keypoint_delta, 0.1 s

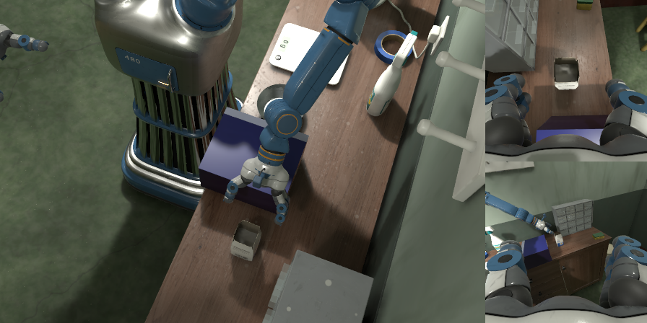R -459 932 642, 76 7 -65, -65 20 -73, 115, tips 0 -72 116, 15 70 117, -15 70 117. L 58 1137 413, -24 72 -65, -94 0 35, 104, tips 0 64 116, 15 -63 118, -15 -63 118. Camera 2117, 2 91 42, 100 -2 0

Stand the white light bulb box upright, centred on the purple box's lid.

R499500500 L499499500504501498496501502t500500500i500501499m500501499
